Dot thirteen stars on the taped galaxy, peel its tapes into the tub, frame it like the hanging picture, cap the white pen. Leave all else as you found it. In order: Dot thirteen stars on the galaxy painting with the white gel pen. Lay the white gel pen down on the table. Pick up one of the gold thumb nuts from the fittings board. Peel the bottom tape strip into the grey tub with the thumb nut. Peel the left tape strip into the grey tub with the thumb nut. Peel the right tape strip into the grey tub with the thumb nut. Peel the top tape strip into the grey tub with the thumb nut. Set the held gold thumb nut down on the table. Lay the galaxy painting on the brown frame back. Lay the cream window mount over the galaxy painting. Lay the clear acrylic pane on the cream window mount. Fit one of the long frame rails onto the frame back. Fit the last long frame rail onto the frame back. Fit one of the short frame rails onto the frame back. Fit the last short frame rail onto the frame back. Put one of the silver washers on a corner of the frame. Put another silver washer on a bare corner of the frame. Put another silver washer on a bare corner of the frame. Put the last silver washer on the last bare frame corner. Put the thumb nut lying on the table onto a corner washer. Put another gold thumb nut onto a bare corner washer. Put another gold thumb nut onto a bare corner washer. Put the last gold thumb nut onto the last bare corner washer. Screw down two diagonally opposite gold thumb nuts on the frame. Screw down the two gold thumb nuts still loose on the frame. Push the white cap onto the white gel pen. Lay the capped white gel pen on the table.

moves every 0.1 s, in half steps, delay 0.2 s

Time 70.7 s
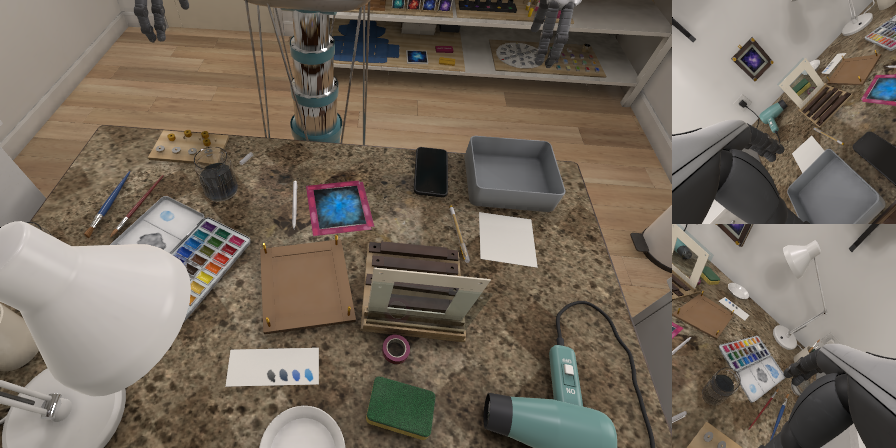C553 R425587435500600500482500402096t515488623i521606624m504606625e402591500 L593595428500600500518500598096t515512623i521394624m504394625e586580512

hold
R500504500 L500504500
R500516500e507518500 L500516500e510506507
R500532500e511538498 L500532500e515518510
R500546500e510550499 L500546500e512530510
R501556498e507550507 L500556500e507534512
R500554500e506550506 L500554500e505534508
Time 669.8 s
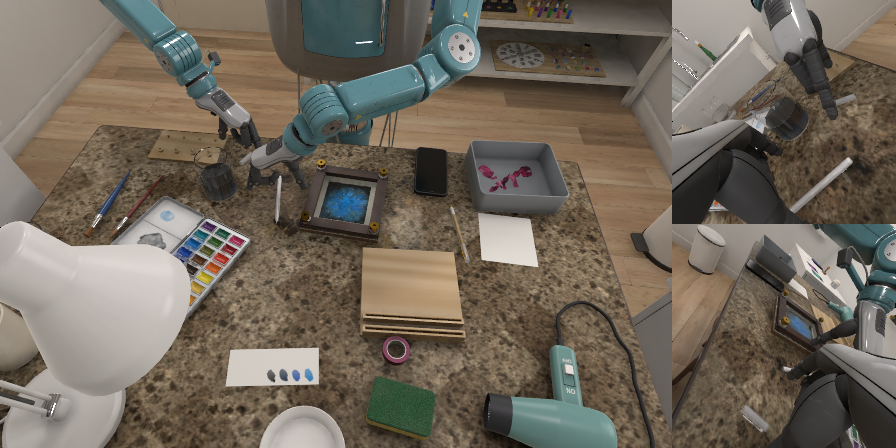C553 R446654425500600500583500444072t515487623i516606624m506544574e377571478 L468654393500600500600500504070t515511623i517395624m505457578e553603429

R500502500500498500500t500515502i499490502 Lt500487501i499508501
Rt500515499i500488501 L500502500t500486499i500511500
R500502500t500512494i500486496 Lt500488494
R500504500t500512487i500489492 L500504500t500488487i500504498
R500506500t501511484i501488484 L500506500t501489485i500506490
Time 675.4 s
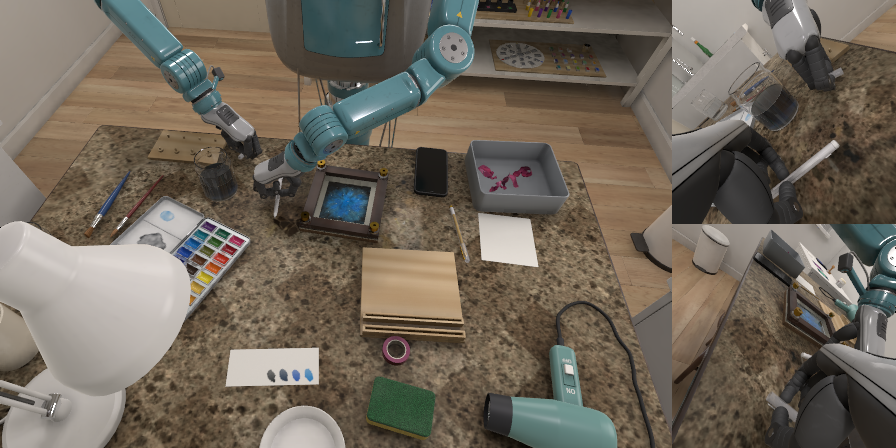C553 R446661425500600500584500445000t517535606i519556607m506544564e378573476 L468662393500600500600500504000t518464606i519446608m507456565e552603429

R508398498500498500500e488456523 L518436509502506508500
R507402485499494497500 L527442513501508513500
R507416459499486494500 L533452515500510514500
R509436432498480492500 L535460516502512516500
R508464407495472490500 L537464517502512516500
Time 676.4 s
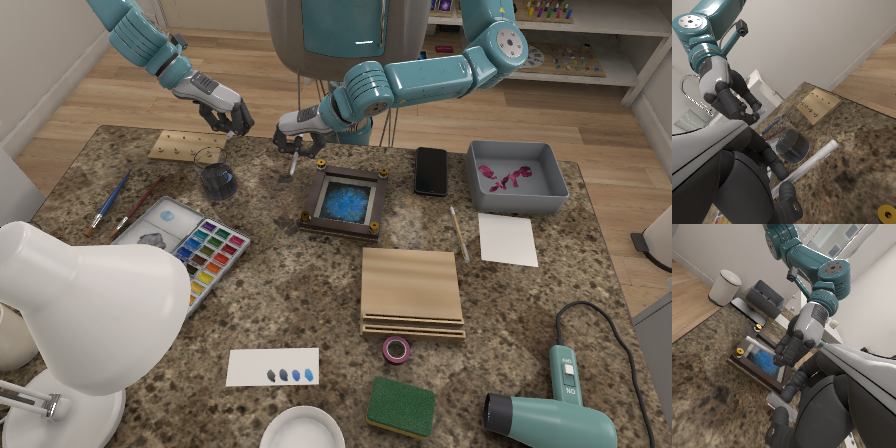C553 R451629397513599498595487473000t517535606i519556607m506544564e388570459 L480638400480598502597520489000t518464606i519446608m507455564e575602427

R558520428494486494500e585528431 L500500500500500500500
R567524448497492498500e579524448
R572528463e569520459
R571526472e560516470
R556522479e547512478
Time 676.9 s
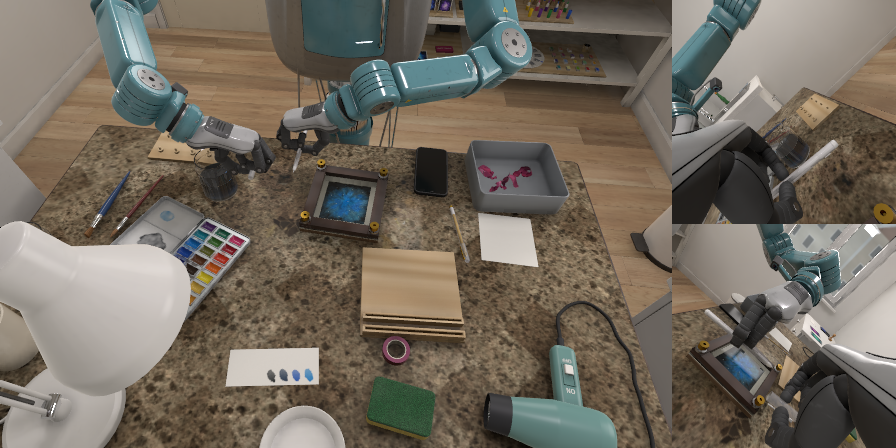C553 R466633378521598498597479489000t517535606i519556607m506544564e411577442 L481637400480598502597521488000t518464606i519446608m507455564e575601427

R538512486
R516506494
R504502498
hold
hold
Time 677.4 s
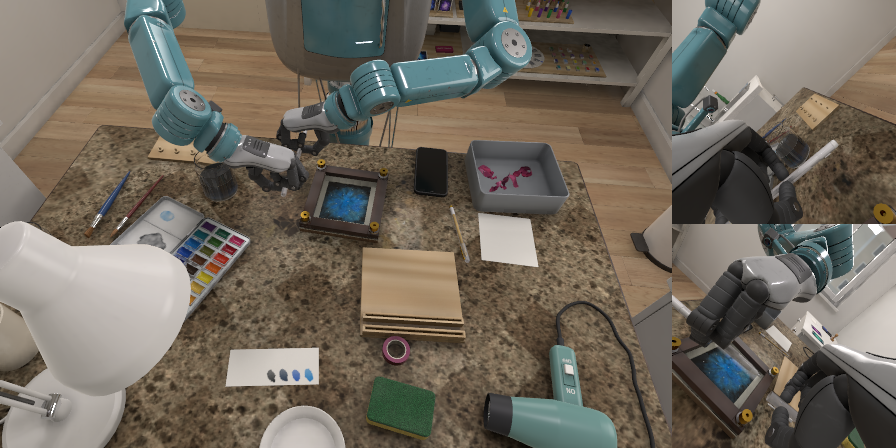C553 R477637374520598498597479488000t517535606i519556607m506544564e419579439 L481637400480598503597521488000t518464606i519446608m507455564e575602427

R502498504498504499500 L494502498500498500500
R507496507 L489504495502496501500
R505496508498504499500 L488502492502496501500
R503498509 L494500491
L497500493500498500500
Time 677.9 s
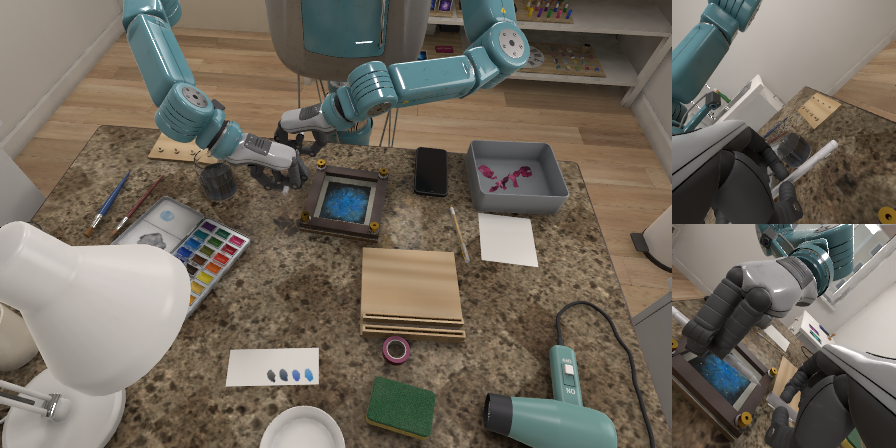C553 R478637375521598496597479487000t517535606i519556607m506544564e417579440 L479637399479598503597521490000t518464606i519446608m507455564e574602427

L499500497
hold
hold
R500502500
R500502500502500501500 L499498497
R501502503
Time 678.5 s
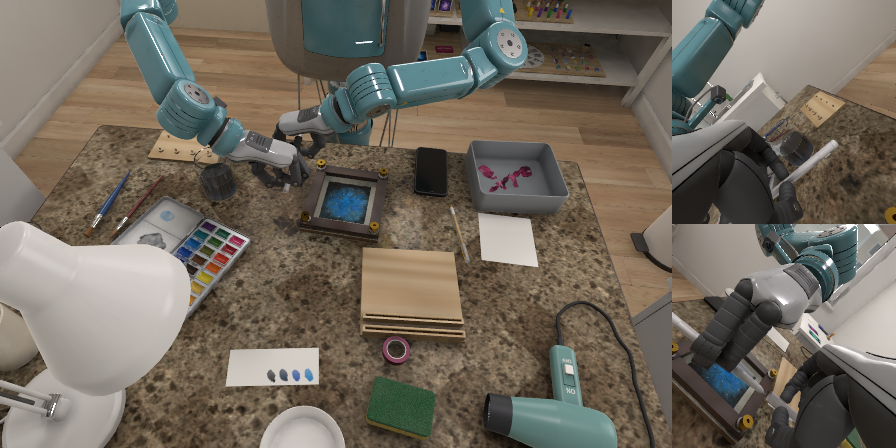C553 R478637376521598496597479486000t517535606i519556607m506544564e415579440 L479637398479598503597521491000t518464606i519446608m507455564e573602427

R501500506 L499500494
R500500507 L499500494
R500500507 L500498493
R500500507 L500500493
R500500507 L498500492
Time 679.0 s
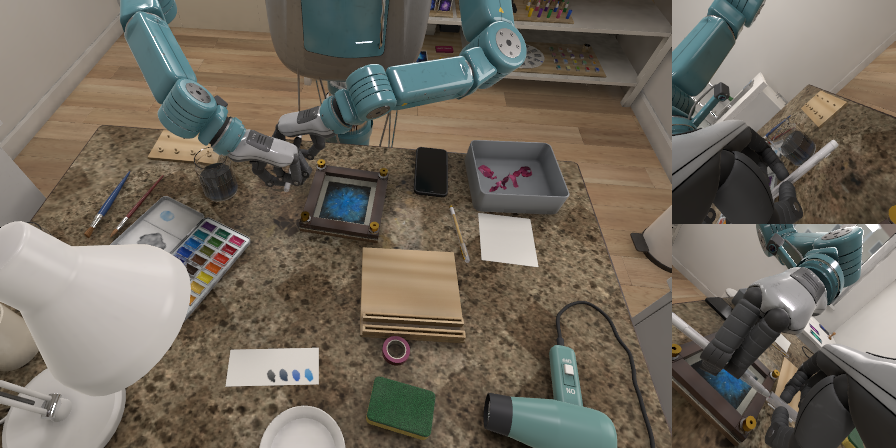C553 R478637377521598497597479486000t517535606i519556607m506544564e414579441 L478637397479598503597521491000t518464606i519446608m507455564e573601427

R500500507 L500500493
R501500506 L500500496
L500500496
hold
hold
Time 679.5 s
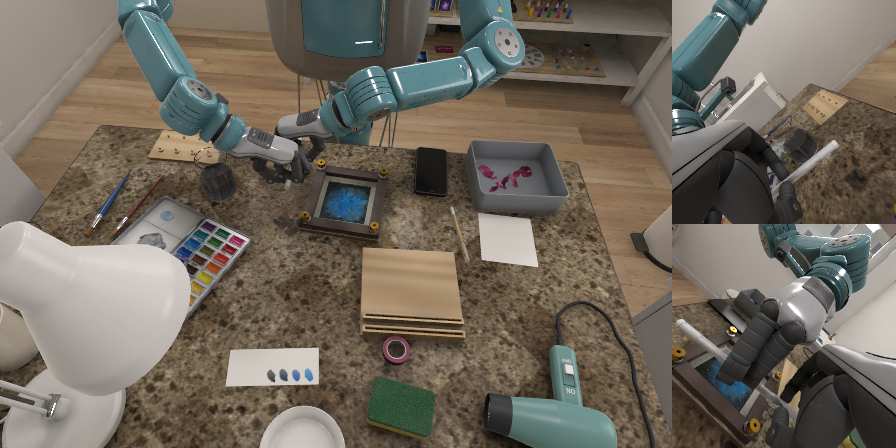C553 R479637379520598497597479486000t517535606i519556607m506544564e412578442 L478637395479598503597521491000t518464606i519446608m507455564e571601426

hold
R499500502t502507496i501494498m500501501 L500500500t501493497i501507495m500500501
R500500504t502513493i502490495 L499500497t502488494i503512492
Rt503516490i503487492m500501500 L500500496t502485492i503515489m500500499
R501500503m500500499 L500500496
R501500503t502516490i503487492m500500498 L499500497t502486493
